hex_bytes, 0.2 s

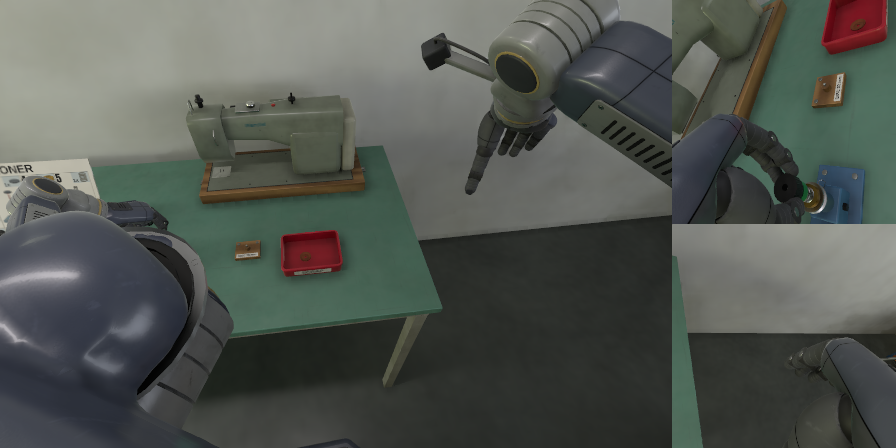R 226 306 382, 0 100 0, 58 0 82, 96, tips 15 -12 123, 21 106 124, 4 106 125, -13 107 122, -28 104 102. L -447 614 473, -1 100 -1, -71 -1 -70, 18, tips 15 -30 124, 24 -63 125, 6 -64 125, -10 -43 56, -22 -41 51. Camera 750, 0 76 65, 100 0 0

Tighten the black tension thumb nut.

7FF8018008008008010008008008008008008008008008008008008008008008007F17FB7F78027F5BA4F6E80484C81B8047D480F8057D2814800800800800800800
